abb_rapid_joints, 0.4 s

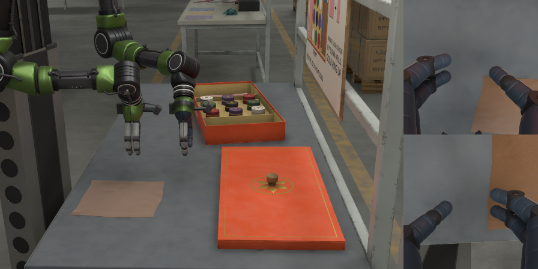R joints -24 -20 109 40 -84 95, 286 -52 898, 0 0 -100, 29 -96 0, 46, tips 0 -31 145, 12 31 146, -12 31 146. L joints -27 -2 93 31 -64 126, 430 -13 898, 1 0 -100, 29 -96 0, 46, tips 0 32 146, 12 -31 146, -12 -32 147. Torso joints 789. Base. Camera 958 -1426 1480, -30 89 -34, 95 31 -2
T_ROB_R: MoveAbsJ [-24.2,-20.4,109.3,39.8,-84.2,95.0], vmax, fine, tool0;
T_ROB_R: g_MoveTo 45.5;
T_ROB_R: Set_thumb [0.0,-31.4,145.3];
T_ROB_R: Set_index [11.5,31.1,146.5];
T_ROB_R: Set_middle [-11.5,31.2,146.4];
T_ROB_L: MoveAbsJ [-27.0,-2.3,93.1,30.9,-63.8,126.3], vmax, fine, tool0;
T_ROB_L: g_MoveTo 46.0;
T_ROB_L: Set_thumb [0.0,31.5,145.8];
T_ROB_L: Set_index [11.5,-31.4,146.4];
T_ROB_L: Set_middle [-11.5,-31.6,146.5];
Set_torso [788.9];
Set_base [0.0,0.0,0.0];

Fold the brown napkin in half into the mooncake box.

T_ROB_R: MoveAbsJ [-16.0,-30.6,113.9,40.0,-84.0,87.3], vmax, fine, tool0;
T_ROB_R: g_MoveTo 44.0;
T_ROB_R: Set_thumb [0.0,-31.1,145.9];
T_ROB_R: Set_index [11.5,30.1,147.1];
T_ROB_R: Set_middle [-11.5,30.1,147.0];
T_ROB_L: MoveAbsJ [-38.6,-3.5,92.6,27.1,-58.2,134.5], vmax, fine, tool0;
T_ROB_L: g_MoveTo 45.0;
T_ROB_L: Set_thumb [0.0,31.5,145.9];
T_ROB_L: Set_index [11.5,-31.0,146.7];
T_ROB_L: Set_middle [-11.5,-31.0,146.5];
Set_base [-0.1,0.2,0.0];
